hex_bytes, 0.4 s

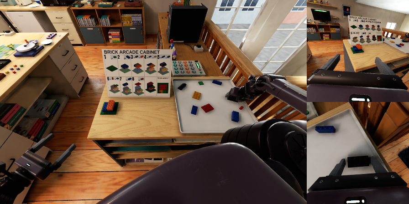R 532 585 509, 19 87 46, 92 0 -38, 78. L -380 481 174, 36 19 91, 93 0 -37, 110. Base. Head -31 51. Camera 611, 0 78 63, 100 0 0

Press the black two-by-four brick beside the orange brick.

7F77FF7FE7FE7F780085D800800800800800800000800800800800800
